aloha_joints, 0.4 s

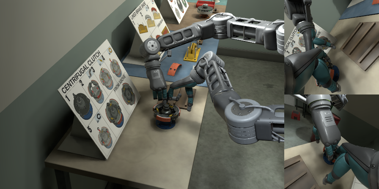R joints 73 61 -81 87 121 -78 -74, 497 -292 60, -12 2 -99, -8 100 3, 53, tips 15 2 126, 15 95 127, 7 44 64, -11 42 58. L joints 73 -20 -90 75 33 -90 61, 440 -252 62, 14 27 -95, -89 46 0, 56, tips 15 2 124, 16 -95 125, 6 -43 74, -10 -40 66. Torso joints 289. Base. Camera 656 793 802, -6 -84 -55, -100 7 1
[1.275, -0.343, -1.578, 1.302, 0.569, -1.572, 1.060, 0.58, 0.015, 0.002, 0.124, 0.016, -0.095, 0.125, 0.006, -0.043, 0.074, -0.010, -0.040, 0.066, 1.266, 1.070, -1.407, 1.512, 2.120, -1.353, -1.297, 0.55, 0.015, 0.002, 0.126, 0.015, 0.095, 0.127, 0.007, 0.044, 0.064, -0.011, 0.042, 0.058, 0.289, 0.000, 0.000, 0.000]

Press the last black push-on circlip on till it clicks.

[1.275, -0.336, -1.579, 1.307, 0.565, -1.586, 1.071, 0.56, 0.015, 0.002, 0.124, 0.010, -0.089, 0.126, 0.006, -0.044, 0.074, -0.010, -0.040, 0.066, 1.286, 1.049, -1.422, 1.513, 2.078, -1.372, -1.248, 0.54, 0.015, 0.002, 0.126, 0.015, 0.093, 0.127, 0.007, 0.044, 0.064, -0.011, 0.042, 0.058, 0.289, 0.000, 0.000, 0.000]
